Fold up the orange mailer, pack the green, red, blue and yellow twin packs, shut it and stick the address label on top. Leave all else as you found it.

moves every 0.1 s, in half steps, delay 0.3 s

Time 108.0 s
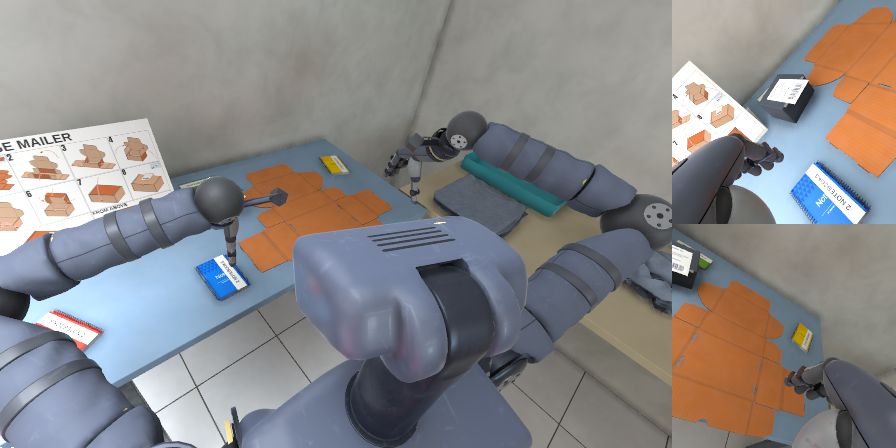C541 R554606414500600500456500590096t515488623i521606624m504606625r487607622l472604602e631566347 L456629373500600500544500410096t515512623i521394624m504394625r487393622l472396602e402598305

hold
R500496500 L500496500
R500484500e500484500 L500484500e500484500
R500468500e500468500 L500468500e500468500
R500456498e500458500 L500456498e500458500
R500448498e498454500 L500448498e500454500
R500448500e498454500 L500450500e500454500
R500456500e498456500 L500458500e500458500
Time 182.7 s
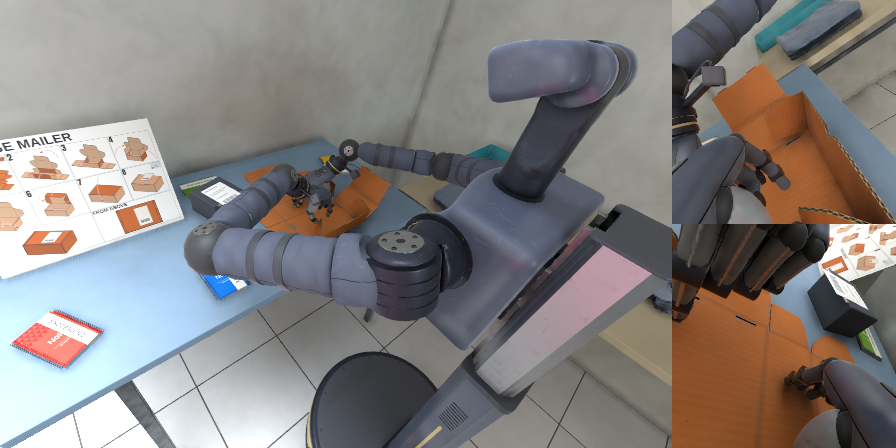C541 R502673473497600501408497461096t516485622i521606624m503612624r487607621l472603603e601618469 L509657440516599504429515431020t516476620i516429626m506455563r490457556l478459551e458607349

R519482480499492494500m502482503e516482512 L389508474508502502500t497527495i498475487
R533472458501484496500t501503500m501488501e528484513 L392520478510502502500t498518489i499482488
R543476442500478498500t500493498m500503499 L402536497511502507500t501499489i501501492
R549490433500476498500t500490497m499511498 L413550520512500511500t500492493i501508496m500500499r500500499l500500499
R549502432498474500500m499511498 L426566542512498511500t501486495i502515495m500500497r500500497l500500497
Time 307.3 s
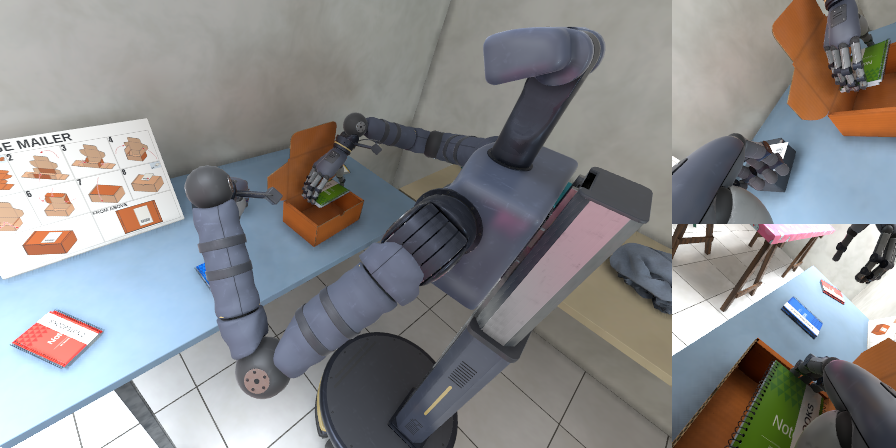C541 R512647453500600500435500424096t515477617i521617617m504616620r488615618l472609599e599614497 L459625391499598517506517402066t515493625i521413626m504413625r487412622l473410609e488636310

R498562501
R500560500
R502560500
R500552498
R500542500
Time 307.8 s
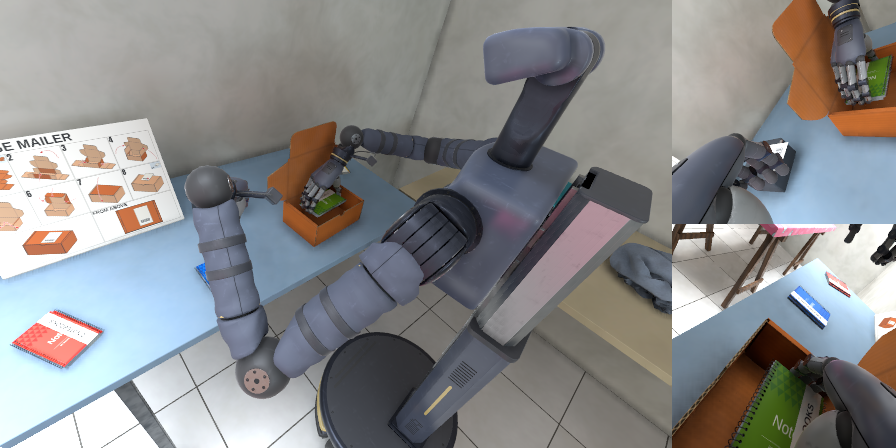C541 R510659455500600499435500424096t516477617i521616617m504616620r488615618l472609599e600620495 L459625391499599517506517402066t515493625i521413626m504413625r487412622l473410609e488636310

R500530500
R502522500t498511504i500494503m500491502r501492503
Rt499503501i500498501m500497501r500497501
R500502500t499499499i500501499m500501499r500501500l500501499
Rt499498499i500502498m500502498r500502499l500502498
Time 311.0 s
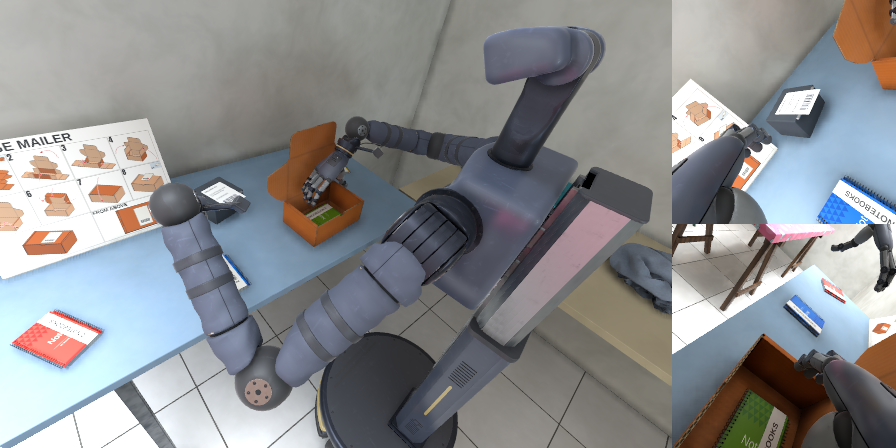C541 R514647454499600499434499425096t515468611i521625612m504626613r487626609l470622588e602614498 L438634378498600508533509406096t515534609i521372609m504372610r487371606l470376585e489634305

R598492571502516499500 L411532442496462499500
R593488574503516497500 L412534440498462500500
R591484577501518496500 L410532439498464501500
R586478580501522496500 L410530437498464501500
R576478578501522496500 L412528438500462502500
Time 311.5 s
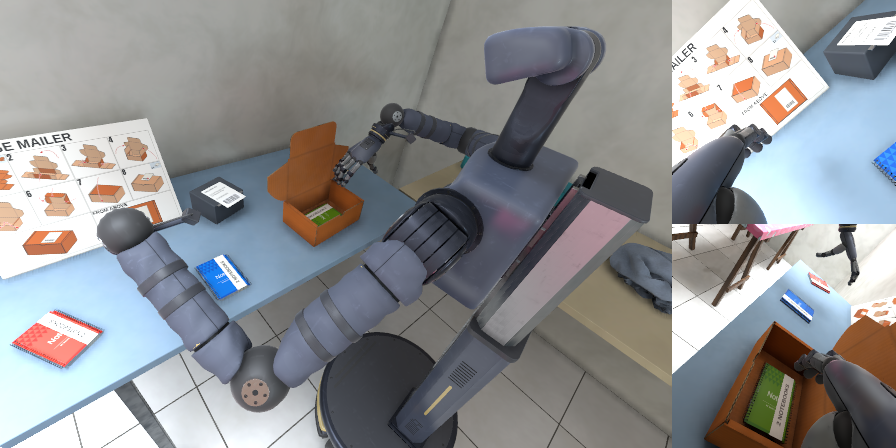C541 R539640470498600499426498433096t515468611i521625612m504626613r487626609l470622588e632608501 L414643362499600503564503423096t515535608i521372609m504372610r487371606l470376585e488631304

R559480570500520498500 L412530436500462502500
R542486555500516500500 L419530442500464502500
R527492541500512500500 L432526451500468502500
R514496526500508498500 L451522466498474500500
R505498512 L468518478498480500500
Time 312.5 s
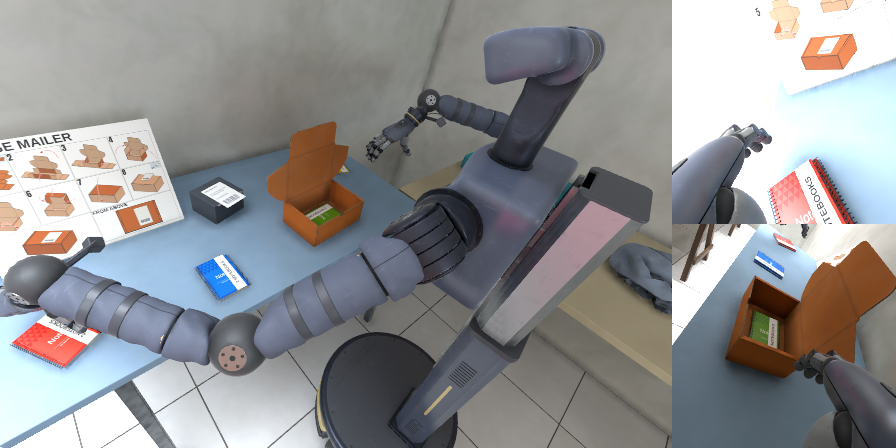C541 R564633497500600500411500454096t515468611i521625612m504626613r487626609l470622588e661593494 L378658336500600500595500469096t515535608i521372609m504372610r487371606l470376585e478623313

hold
hold
L500498498
L503496497
hold
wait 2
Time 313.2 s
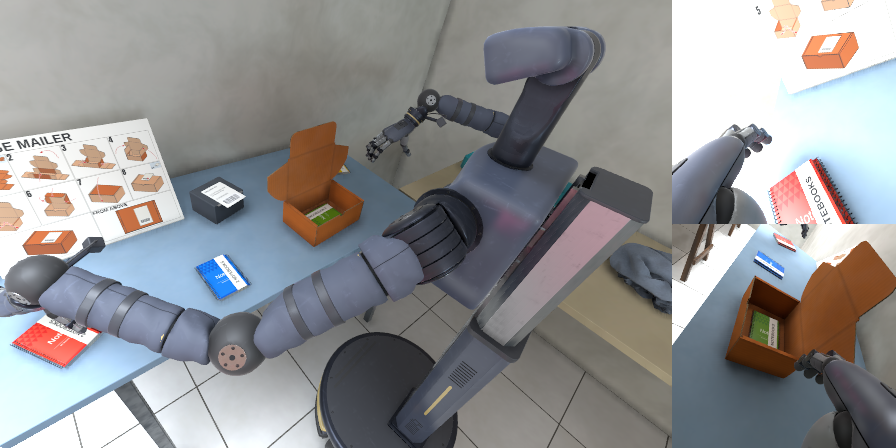C541 R564633497500600500411500454096t515468611i521625612m504626613r487626609l470622588e661593494 L378658336499600500595501469096t515535608i521372609m504372610r487371606l470376585e478623313

L498518500
L498538500502498500500
L498546500
L498544500
L500544500
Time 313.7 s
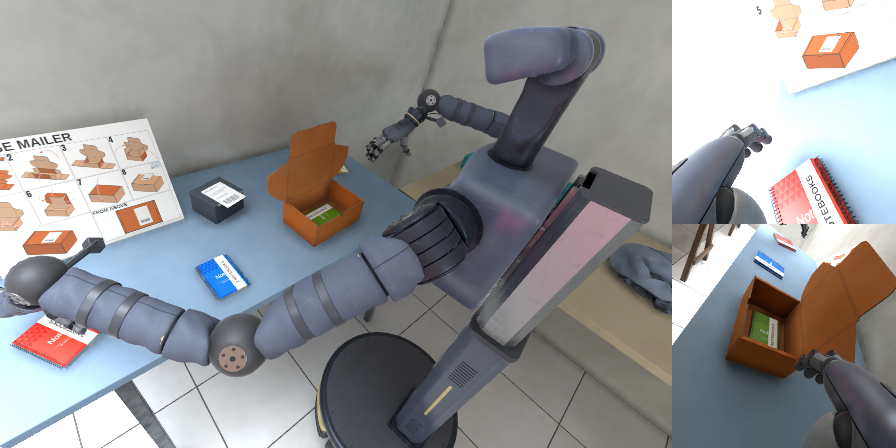C541 R564633497500600500411500454096t515468611i521625612m504626613r487626609l470622588e661593494 L378659336499600500595501469096t515535608i521372609m504372610r487371606l470376585e478624313

L500544500
L500536500
L500522500
L500510500
L500502500
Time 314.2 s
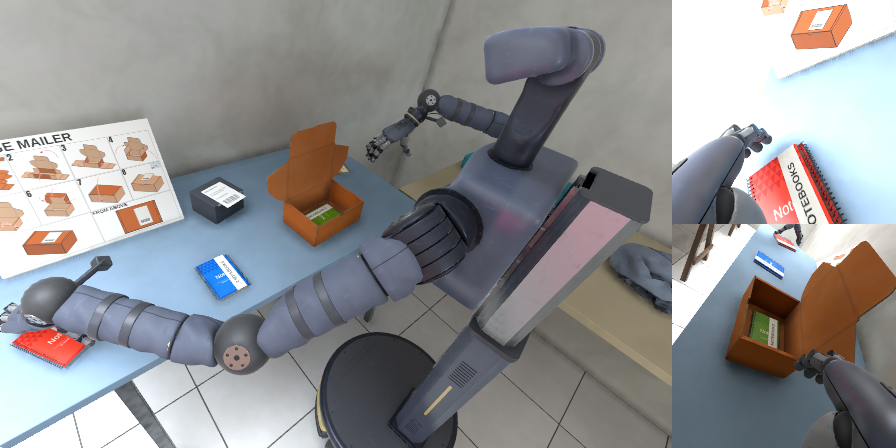C541 R564633497500600500411500454096t515468611i521625612m504626613r487626609l470622588e661593494 L378671336499600501595501470096t515535608i521372609m504372610r487371606l470376585e479627315

hold
Lt500497503i500506504m500504503r500504503l501504504
Lt500495505i500507505m500505504r500504504l501505505
Lt500495504m500505504r500504504l501504504
Lt500496503i500504504m500504504r500504504l501502502
Li500504503m500504503r500505504l501501502
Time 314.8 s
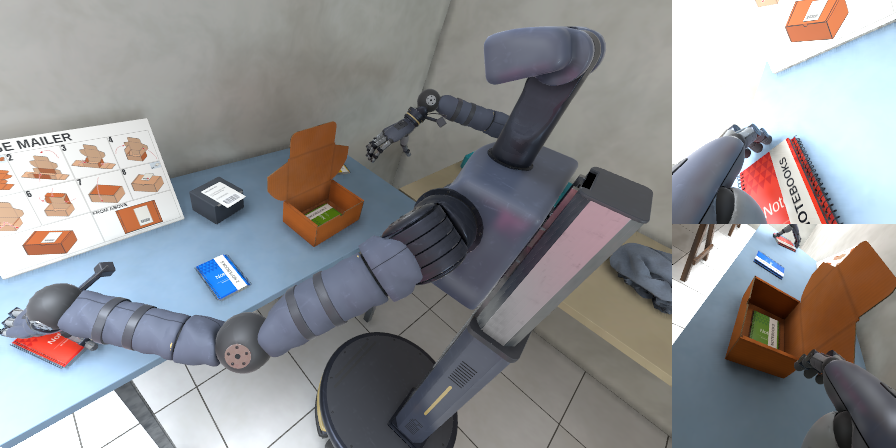C541 R564633497500600500411500454096t515468611i521625612m504626613r487626609l470622588e661593494 L378675336499600501595501470096t515534609i521373610m504373611r487372607l470378587e479628316

Lt500498501i500505504m500505504r500506504l500502502
Lt500498501i500502501m500505503r500506504l500503503
Lt500497502m500505503r500506504l500503503
Lt500499501m500505503r500505503l500503503
Lt500496502i500504502m500501500r500501500l500506505
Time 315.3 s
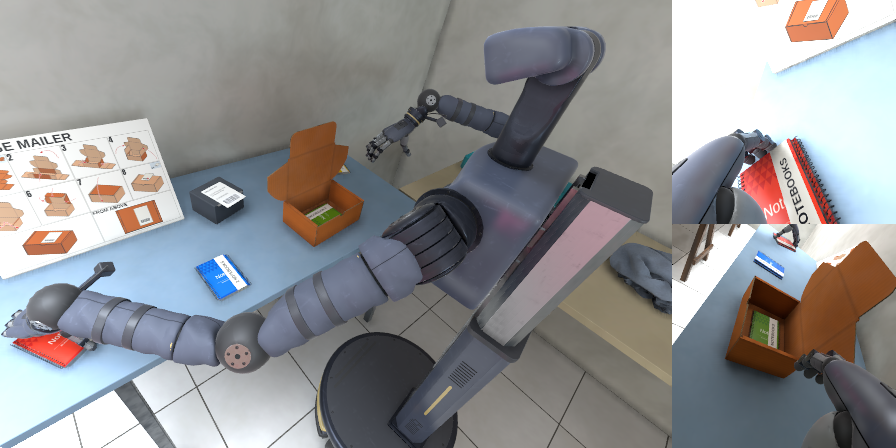C541 R564633497500600500411500454096t515468611i521625612m504626613r487626609l470622588e661593494 L378674336499600501595501470096t515528614i521381616m504381617r487380614l472382592e479628316

Lt500489505i500508504m500502500r500502501
Lt500482507i500511505m500505501r500503501
L500502500t499482506i500512504m500507501
Lt499480507i500514506m500509503r501505502l500503502
hold
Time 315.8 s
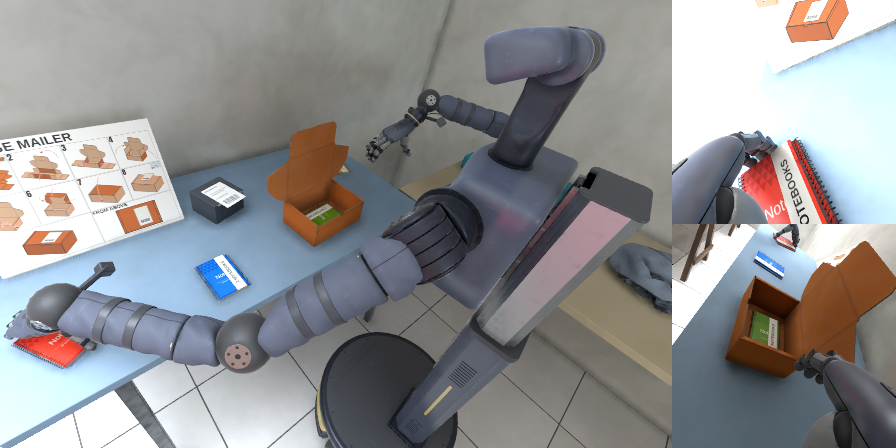C541 R564633497500600500411500454096t515468611i521625612m504626613r487626609l470622588e661593494 L378674336499600501595501470096t516525616i521383617m504383619r487383616l471389598e479628316

Lt499482506
hold
hold
L500496500
L500486500
L500474500t498482506r500505502
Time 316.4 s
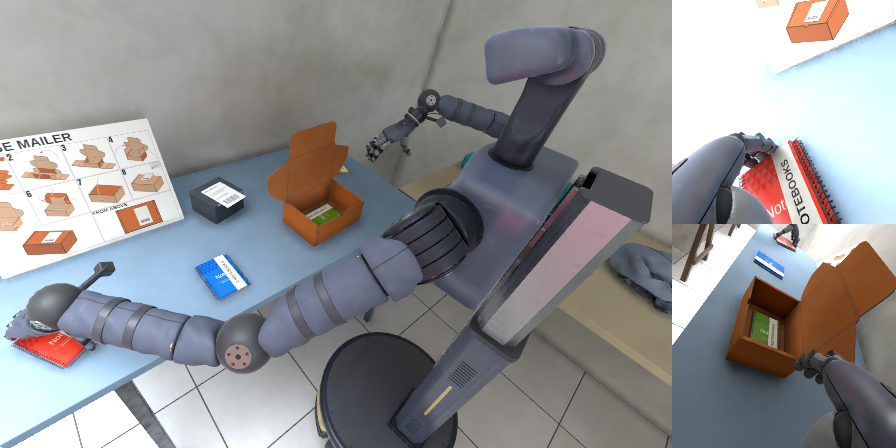C541 R564633497500600500411500454096t515468611i521625612m504626613r487626609l470622588e661593494 L378674336499600501595501470096t516523617i521384619m504384620r488384617l471393600e479628316

L500460500500502500500
L507436504500510500500
L518418510498522500500
L547430528499534498500
L575456547500544498500
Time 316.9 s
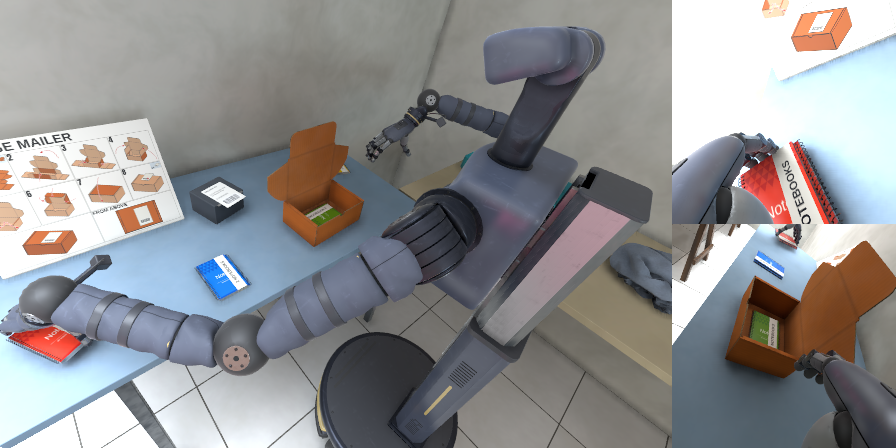C541 R564633497500600500411500454096t515468611i521625612m504626613r487626609l470622588e661593494 L378667336499600501595501469096t516524617i521385619m504385620r487384617l471393600e479627314

L589474556500546498500t498482505i500512504m501508501
L595480558500544498500e532528477
L597484560500542498500
L597486560500540498500
L595486560500538498500
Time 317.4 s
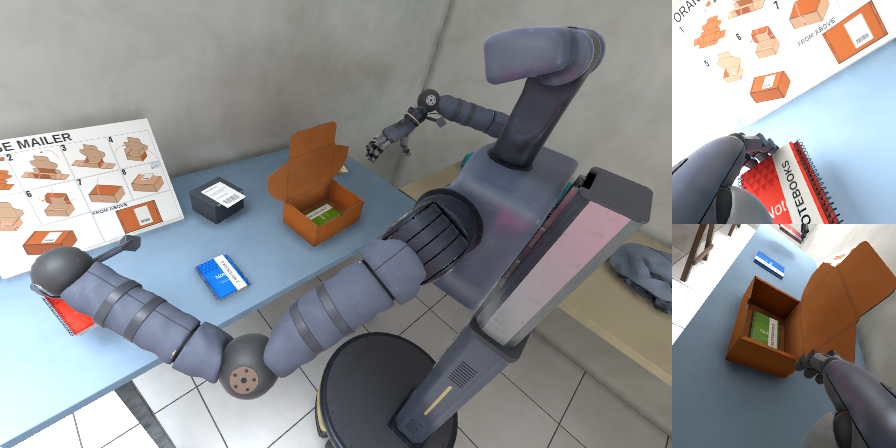C541 R564633497500600500411500454096t515468611i521625612m504626613r487626609l470622588e661593494 L395653346500600500578500438096t515523617i521385619m504384620r487384617l471393600e483627306

L597488560500538498500
L597488560500536498500t497484505i499514505m500509502r501506502
L594486562500536498500
L594486562500536498500
L594486562500536498500
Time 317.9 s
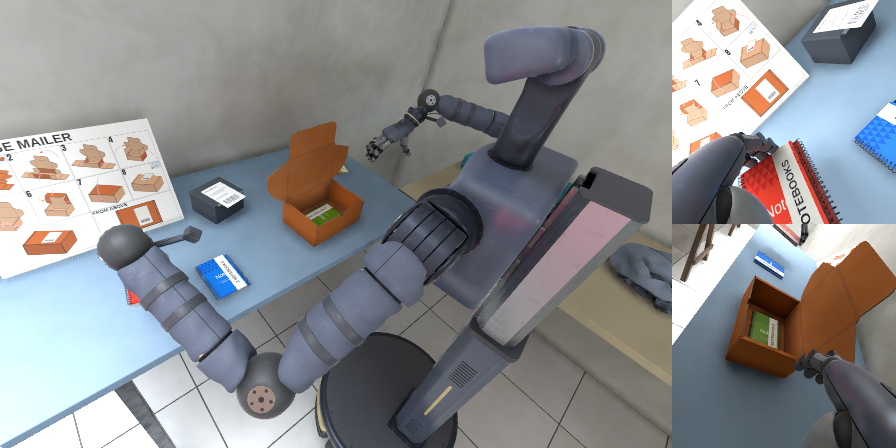C541 R564633497500600500411500454096t515468611i521625612m504626613r487626609l470622588e661593494 L421649362500600499551500414096t516523617i521384619m504384620r487384617l471393600e491633302

L594486563500536498500
L594486563500536498500
L593486565500536498500t496485504m501509502e493514529
L591486565502536499500e491514539
L591484567502536499500e487512544
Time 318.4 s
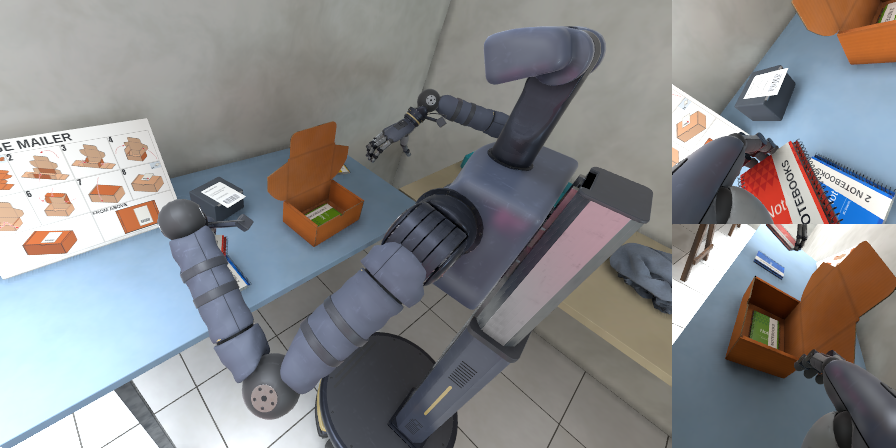C541 R564633497500600500411500454096t515468611i521625612m504626613r487626609l470622588e661593494 L446645379500600499519499402096t516523617i521384619m504384620r488384617l471393600e492636303

L589484568500536498500
L586486570500536498500
L586488572502534500500
L583488575502534500500
L580490577502534499500e491512590
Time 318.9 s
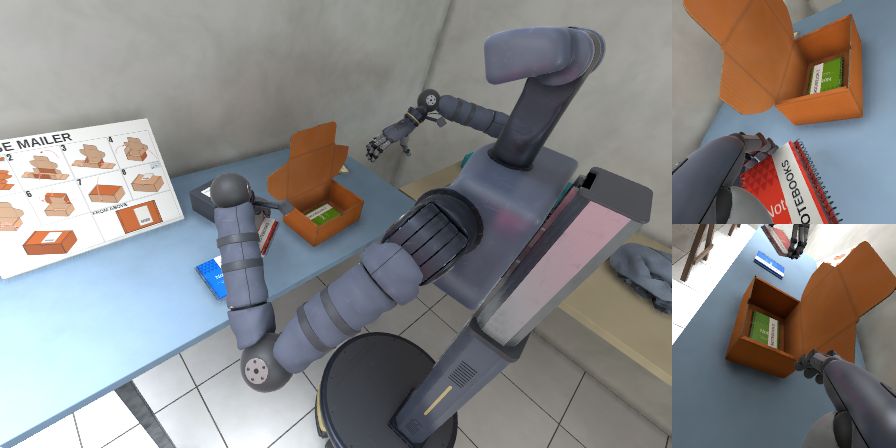C541 R564633497500600500411500454096t515468611i521625612m504626613r487626609l470622588e661593494 L471642397500600499485499401096t515523617i521384619m504384620r488384617l471393600e489638313

Re502492500 L576492580500532498500e498512596
L572496585500532498500
L567500590502530499500
L563508591502528500500t497487504r500507502
L555514595502526500500
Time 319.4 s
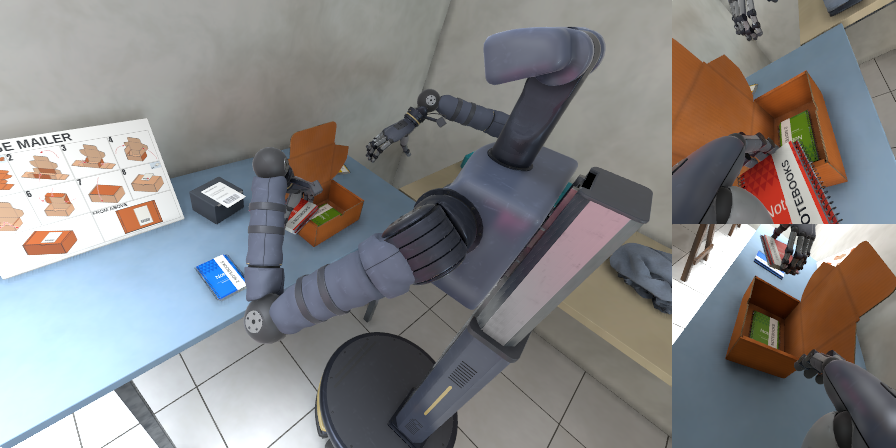C541 R564633497500600500411500454096t515468611i521625612m504626613r487626609l470622588e661592495 L493639418500600499454499411096t515523617i521384619m504384620r488384617l471393600e485641336

L547518596502522499500
L535520584502516499500
L525520570502512500500
L515516549502508500500e498482533
L509512533502506500500e491482519
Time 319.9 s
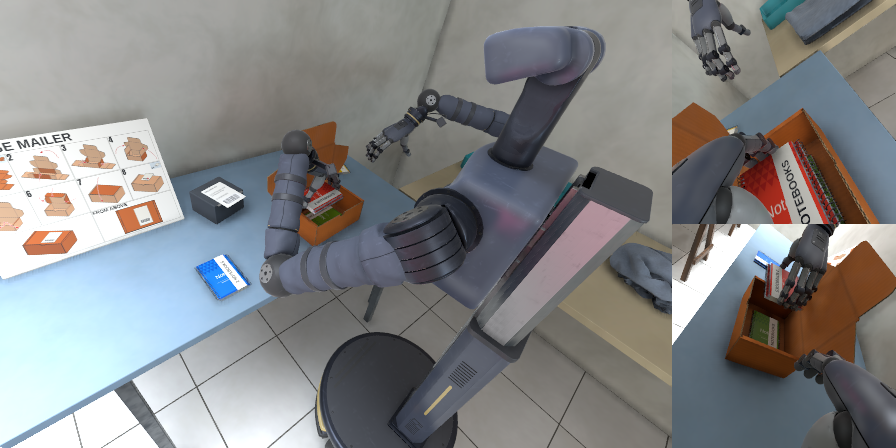C541 R564633497500600500411500454096t515468611i521625612m504626613r487626609l470622588e661592494 L508643444500600500434500425096t515523617i521384619m504384620r487384616l471393600e488639361

L503506515
hold
hold
hold
L500500500
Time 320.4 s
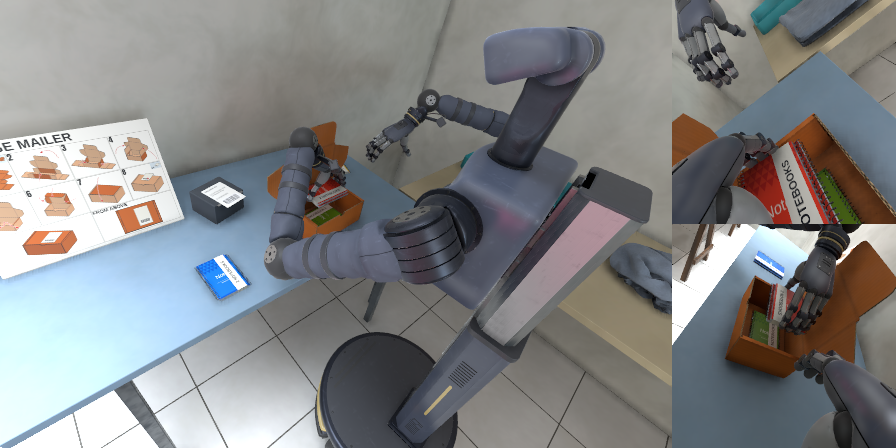C541 R564633497500600500411500454096t515468611i521625612m504626613r487626609l470622588e661592494 L511646454500600500430500429096t515523617i521384619m504384620r487384616l471393600e489636371

L498504501
L495522503
L491542504
L493552503t497488504i500513505m500510503
L498552501
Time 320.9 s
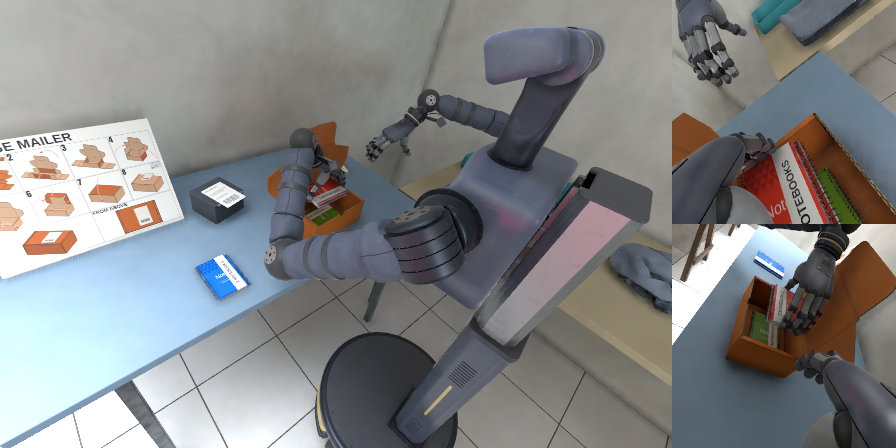C541 R564633497500600500411500454096t515468611i521625612m504626613r487626609l470622588e661592494 L511647454500600501430500429096t515523617i521384619m504384620r487384616l471393600e489636370

L500554500
L500552500
L500546498
L500536500
L500526500
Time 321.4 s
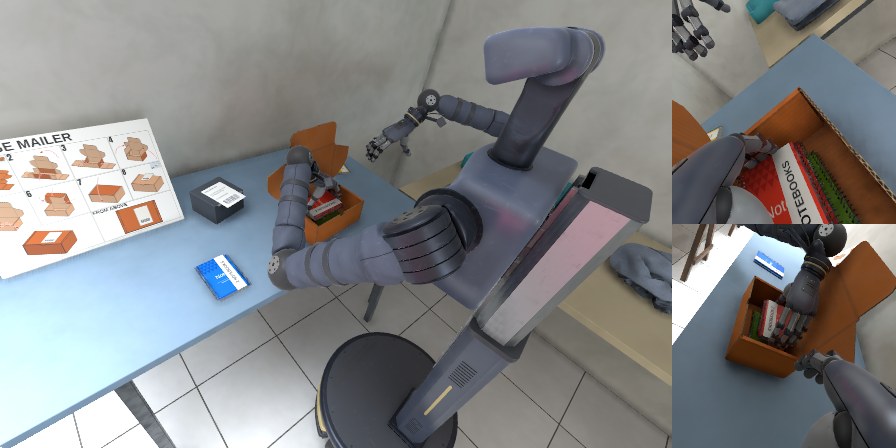C541 R564633497500600500411500454096t515468611i521625612m504626613r487626609l470622588e661592494 L510661455500600500430500429096t515524617i521385619m504385621r487385617l471393600e492640367

L500518500t499489504i500509503m501507501r500504502
L500508500500500500500t499497501i500503501m500502500r500501501
Lt499501500i500499500m500499500r500499499l500499499
Lt499502499i500499499m500498499r500498498l500498498
Lt500503498i500498499m500498498r500497497l500496497
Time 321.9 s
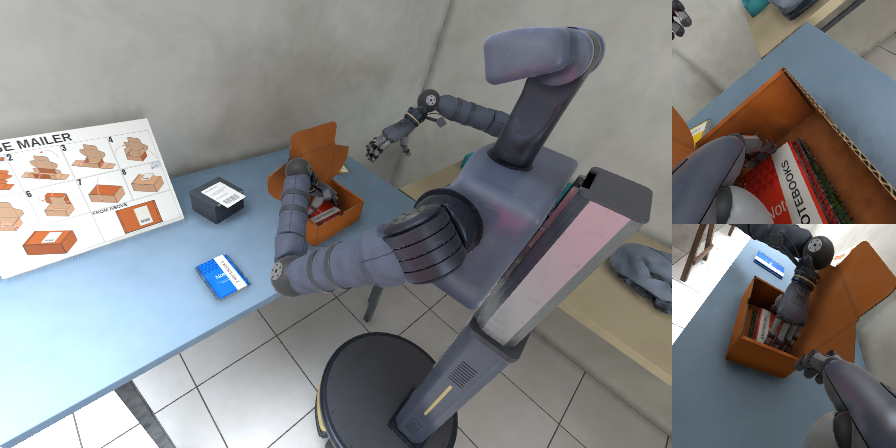C541 R564633497500600500411500454096t515468611i521625612m504626613r487626609l470622588e661592494 L510669455500600501430500429096t516524617i521384619m504385621r487385617l471393600e494643365

Lt500504497i500497497m500496497r500496497l500495497
Lt498508493i500491493m500492493r500492494l500490492
Lt499505496i500493494l499491492
Li500496496l499493493
Lt501499500i500500499m500499499
